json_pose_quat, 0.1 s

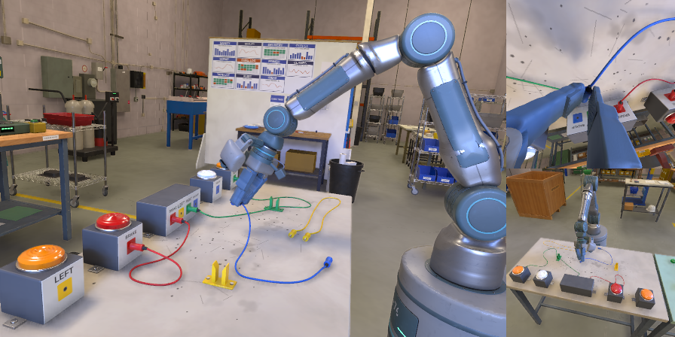R 612 -116 91, 41 2 -91, 57 77 27, 12. Base. Camera 546 781 384, 3 -98 -22, -100 -5 7
{"arm": {"position": [0.612, -0.116, 0.091], "rotation": [0.194, 0.327, 0.922, 0.079], "gripper": 0.012}, "base": [0.000, 0.000, 0.000]}

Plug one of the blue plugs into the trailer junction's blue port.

{"arm": {"position": [0.644, -0.145, 0.087], "rotation": [0.215, 0.245, 0.941, 0.090], "gripper": 0.000}}
